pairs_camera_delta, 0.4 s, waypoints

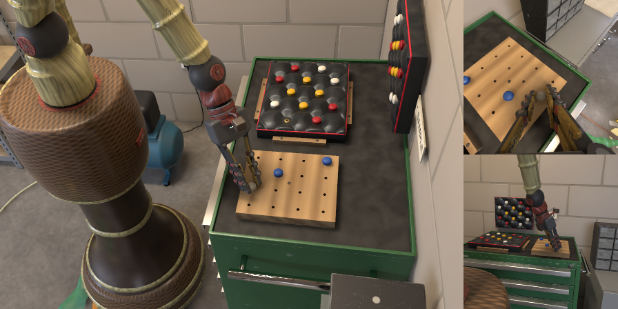R 44 63 1115, 35 87 35, -84 46 -30, 23. Camera 899, -11 -66 -74

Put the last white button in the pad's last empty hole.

position x=+1 y=-3 z=-3 rotation rx=+0.4 ry=+0.2 rz=-0.1 grip=-23
